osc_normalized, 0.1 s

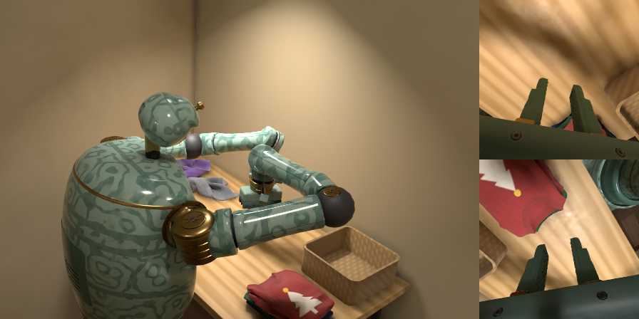R 352 -96 257, -2 1 -100, -95 33 2, 30. L 527 95 209, 0 0 -100, 64 -77 0, 30. Base. Camera -422 -1071 1041, 53 74 -42, 83 -56 6

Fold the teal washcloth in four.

[0.000, 0.000, 0.000, 0.000, 0.000, 0.000, 0.46, 0.000, 0.000, 0.000, 0.000, 0.000, 0.000, 0.45, -0.023, 0.165, 0.014]
